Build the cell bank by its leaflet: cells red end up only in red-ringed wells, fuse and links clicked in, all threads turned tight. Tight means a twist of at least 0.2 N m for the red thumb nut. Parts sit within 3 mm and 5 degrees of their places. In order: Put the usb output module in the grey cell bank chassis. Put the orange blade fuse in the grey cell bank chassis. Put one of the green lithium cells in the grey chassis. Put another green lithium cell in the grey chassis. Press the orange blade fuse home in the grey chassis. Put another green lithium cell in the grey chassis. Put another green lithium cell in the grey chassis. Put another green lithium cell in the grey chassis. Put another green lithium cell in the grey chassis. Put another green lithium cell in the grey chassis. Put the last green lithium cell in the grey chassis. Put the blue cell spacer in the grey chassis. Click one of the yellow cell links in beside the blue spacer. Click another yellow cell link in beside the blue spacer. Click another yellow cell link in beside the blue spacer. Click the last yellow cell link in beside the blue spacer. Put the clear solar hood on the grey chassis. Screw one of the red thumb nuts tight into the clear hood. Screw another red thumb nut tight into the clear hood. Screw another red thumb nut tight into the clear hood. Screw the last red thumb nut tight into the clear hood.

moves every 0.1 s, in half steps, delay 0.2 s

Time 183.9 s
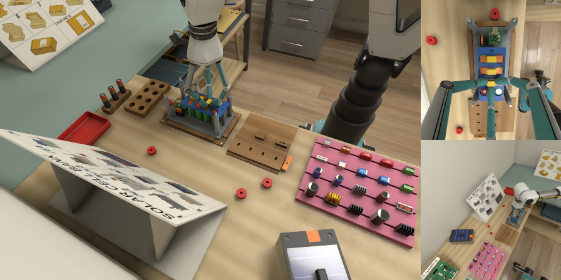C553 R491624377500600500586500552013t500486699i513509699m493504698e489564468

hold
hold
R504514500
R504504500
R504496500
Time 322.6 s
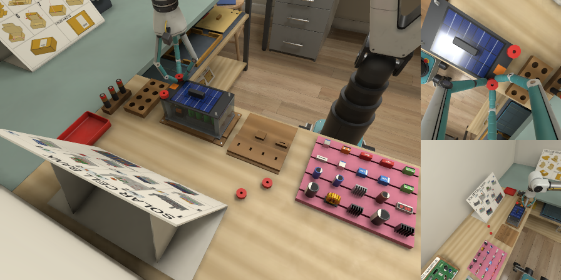C553 R470619401500600501411500546021t500485698i520505699m489510698e499553488

Rt500495500i503503500m495502500
Rt500493501i502505500m494501501
Rm494501501
Ri500503500m496500501
R504494500i499502501m497500501
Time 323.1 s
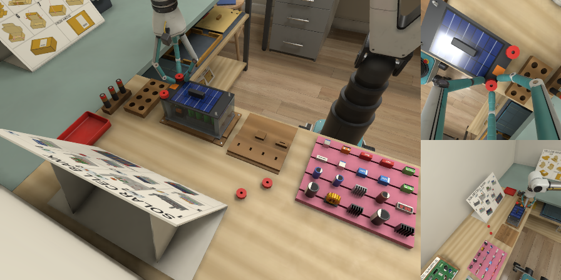C553 R469619401500600501411500546033t500477699i522509699m482512698e499553488

R504484500
R506472497498498500500
R518462470498486500500
R532460439500470500500
R548466403500436500500
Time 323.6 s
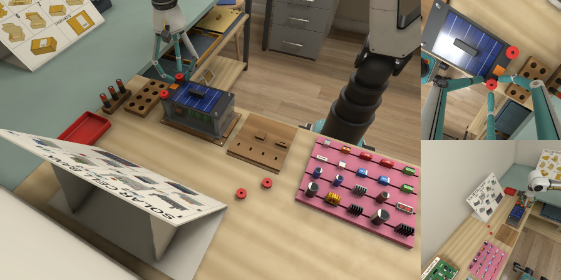C553 R469617401500600500411500546037t500475699i521512700m479512699e499553488

R559476380500404500500
R567486369500380500500
R569494366500368500500e457558364
R569502364500364500500e465552357
R569506364500364500500e476546356
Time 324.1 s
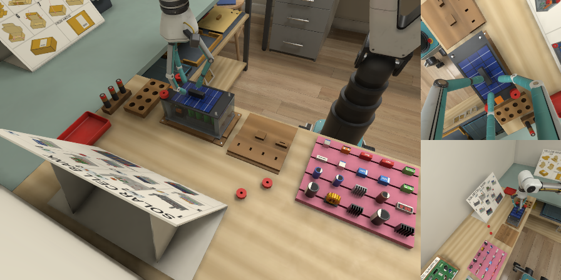C553 R479612380500600500400500492037t500475699i521512700m479512699e490562471

R571510364500364500500e483532359
R571514364500364500500e491508366
R569518366500362500500e498496371
R569524368498362500500e505490378
R567532369498362500500e513500379
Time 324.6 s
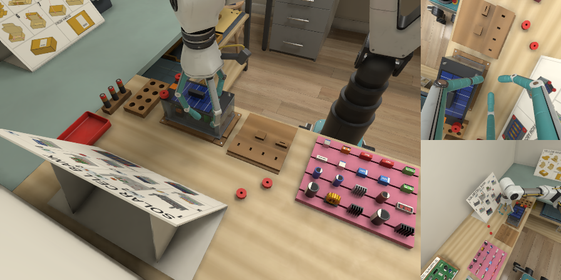C553 R491614355501600501441501419037t500475699i521512700m479512699e485570442

R566542373498364502500e521512382
R561558379498368502500e526526388
R556570390498380500500e528532401
R545576417498410500500
R531572447498442500500
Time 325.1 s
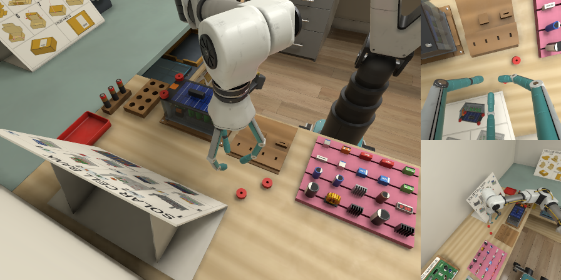C553 R505623326500600501539501408037t500475699i521512700m479512699e487571416

R517550474498470502500
hold
hold
hold
hold
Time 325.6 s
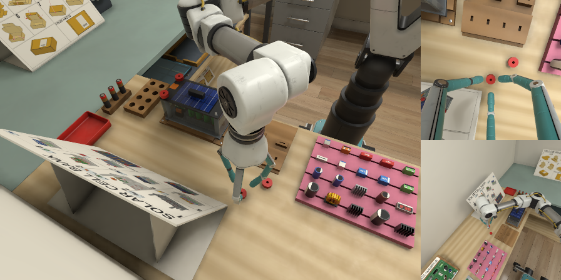C553 R509635317500600501568501426037t500475699i521512700m479512699e491576406

hold
R502522502500480500500
R502544502500464500500
R502552502500466500500
R502542502
R502524502
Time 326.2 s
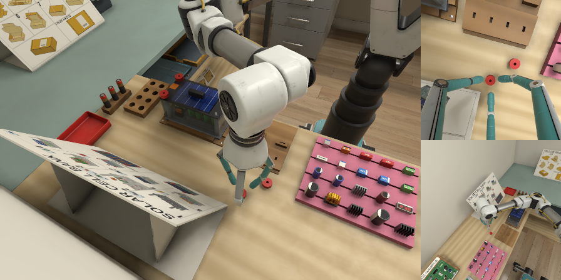C553 R509638317500600500574500432037t500475699i521512700m479512699e491578406

hold
R502502500
hold
hold
hold
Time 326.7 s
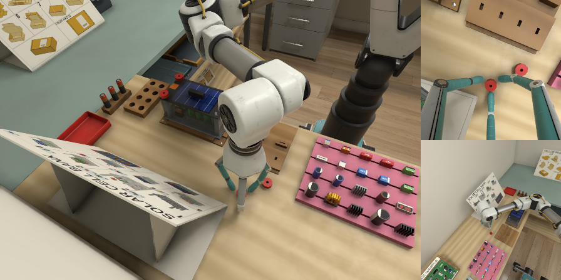C553 R509643317500600500579500439037t500475699i521512700m479512699e491580407

Rt500504500i495497499m504497500
hold
Rt500504500i495497500m504498500
Rt500504500i496498500m504498500
Rt500504500m504498500
Rt500501500m502499499
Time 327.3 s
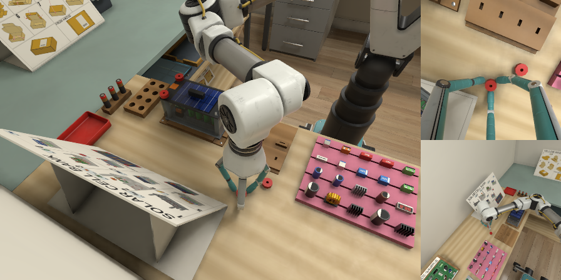C553 R509644317500600500579500439027t500479699i517509699m482510699e491580407

Rt500504499i493496498m506496498
Rt500507497i489494496m510494496
R504492500
R504482500t500507498m511494497
R502462502500494500500
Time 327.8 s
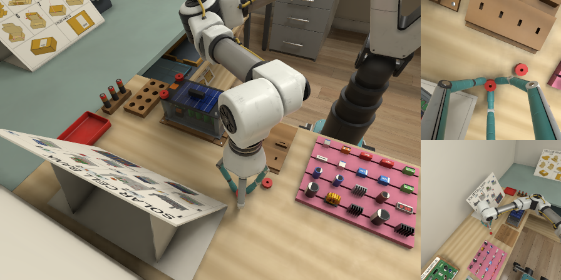C553 R509644317500600500579500439021t500482699i514508699m485508699e491580407

R501438506500486500500
R498410520500466500500i490495497
R493384539500442500500
R484374566500420500500e477442552
R476378592500408500500e472426581
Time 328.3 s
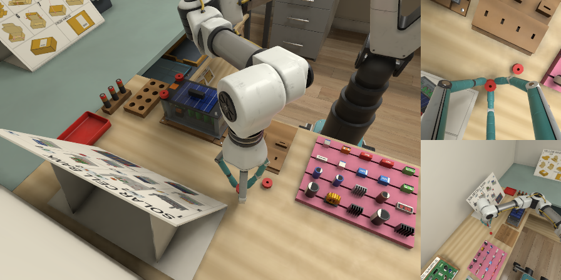C553 R509636318500600500584500445020t500483699i513507699m485508699e490577407

R472396615500404500500e473430605
R467416633502402500500
R466440645502402500500
R465462649502404498500
R467484635502418498500
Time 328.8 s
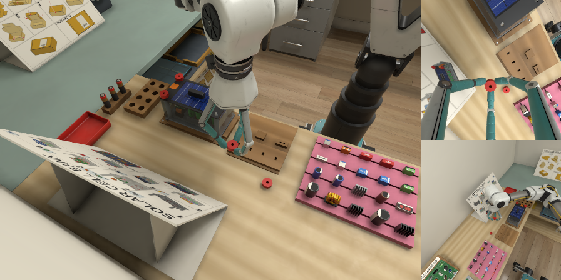C553 R504613336500600499600501503020t500483699i513507699m485508699e485564424

R474506608502440500500
R485516573502464500500
R493514539
hold
hold
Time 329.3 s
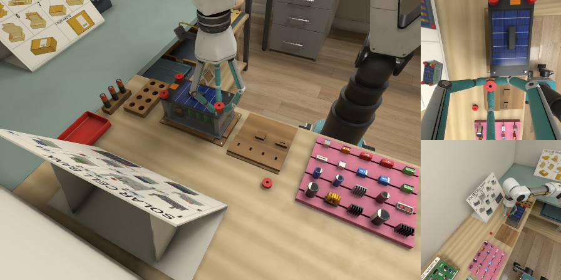C553 R498611361500600499586500552020t500483699i513507699m485508699e485562449

hold
hold
R500510504
R495520505
R493528507
R493530507
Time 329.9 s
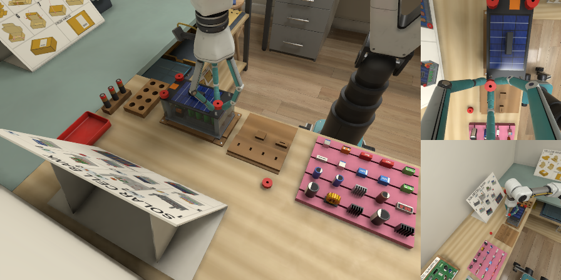C553 R497612363500600500584500554020t500483699i513507699m485508699e485562451

R496522503
hold
R502504500
R504500500
R506500503
